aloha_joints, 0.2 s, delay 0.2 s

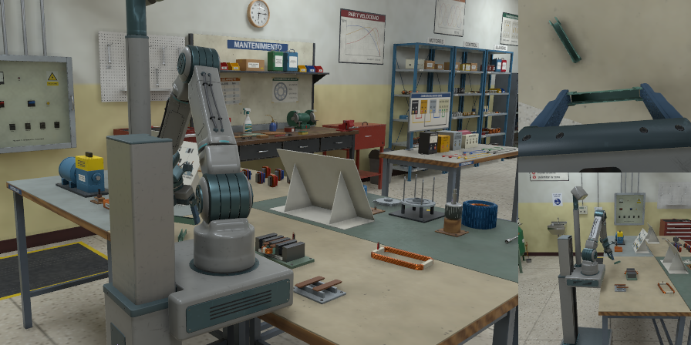R joints -72 32 11 117 -55 29 100, 203 481 969, 33 18 -93, 48 -88 0, 100. Torso joints 597. Base. Camera -566 -989 1412, 58 79 -17, 81 -59 1
[-1.256, 0.551, 0.194, 2.042, -0.957, 0.502, 1.747, 0.91, 0.597, 0.000, 0.000, 0.000]

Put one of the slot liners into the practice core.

[-0.980, 0.453, 0.193, 2.236, -1.134, 0.202, 1.349, 0.85, 0.597, 0.000, 0.000, 0.000]
